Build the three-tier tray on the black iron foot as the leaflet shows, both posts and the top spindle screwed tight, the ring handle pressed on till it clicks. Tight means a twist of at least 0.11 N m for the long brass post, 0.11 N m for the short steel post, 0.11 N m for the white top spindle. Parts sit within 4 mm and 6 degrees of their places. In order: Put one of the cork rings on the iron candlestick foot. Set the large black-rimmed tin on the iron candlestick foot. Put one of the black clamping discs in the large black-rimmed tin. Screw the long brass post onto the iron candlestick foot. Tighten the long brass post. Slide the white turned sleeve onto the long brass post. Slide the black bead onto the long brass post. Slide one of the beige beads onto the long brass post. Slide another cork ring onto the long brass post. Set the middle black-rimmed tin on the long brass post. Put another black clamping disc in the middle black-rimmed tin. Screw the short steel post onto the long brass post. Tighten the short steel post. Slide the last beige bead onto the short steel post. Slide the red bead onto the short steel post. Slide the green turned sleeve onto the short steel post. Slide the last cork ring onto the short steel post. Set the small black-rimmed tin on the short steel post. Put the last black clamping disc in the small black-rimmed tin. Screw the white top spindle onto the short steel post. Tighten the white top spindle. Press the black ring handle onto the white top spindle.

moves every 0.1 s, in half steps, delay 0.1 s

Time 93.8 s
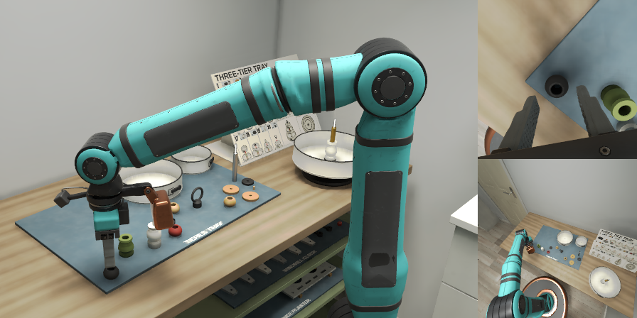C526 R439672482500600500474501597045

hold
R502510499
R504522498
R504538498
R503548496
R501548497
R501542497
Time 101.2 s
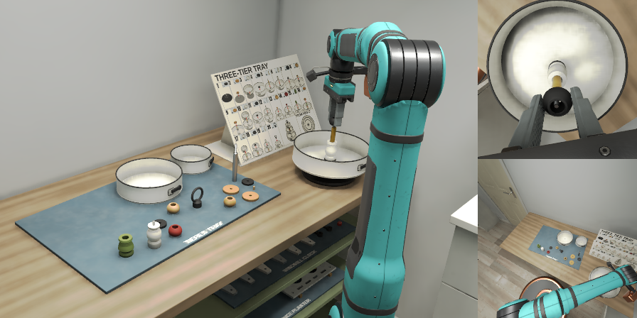C526 R578645618500600500474500597032

R499542498
R499554498
R499558498
R499552498
R501536497
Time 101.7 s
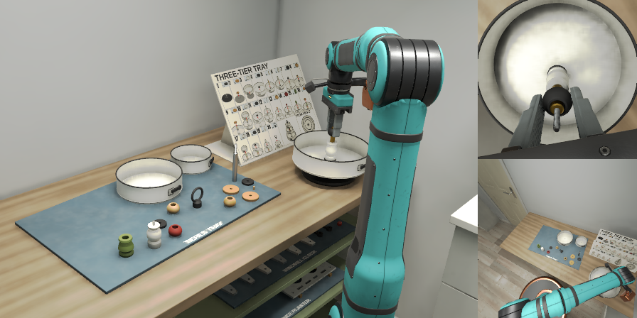C526 R578654618500600500474500597032

hold
hold
hold
hold
R499498498500500500513
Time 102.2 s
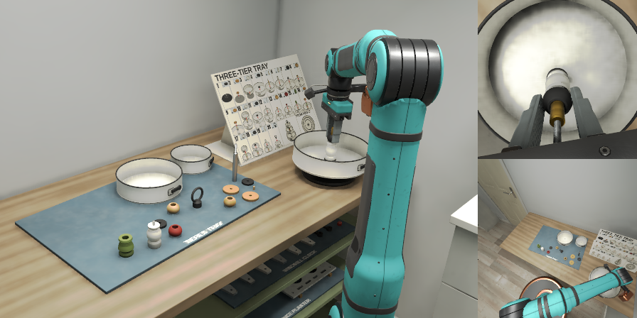C526 R578657618500600500474500597032

hold
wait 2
R499494498
R499478498
R499456498
R497422495
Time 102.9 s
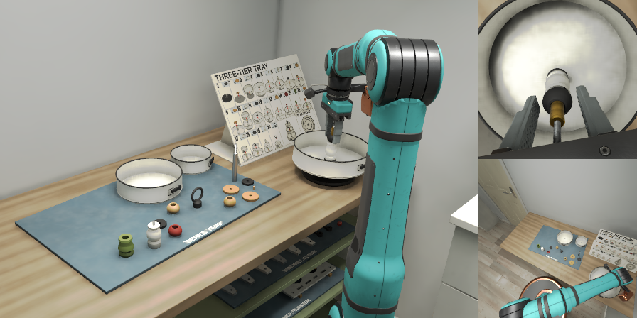C526 R577657618500600500474500597045

R491392491
R486378487
R480382484
R468410474
R452444463
